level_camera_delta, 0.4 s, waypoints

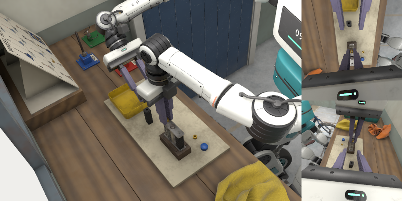R -109 722 690, 43 62 -66, -83 0 -55, 40. L -58 746 610, 0 100 0, 75 0 66, 13. Camera 876, -10 73 67, 99 14 0

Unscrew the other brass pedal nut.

L500500500500400500487
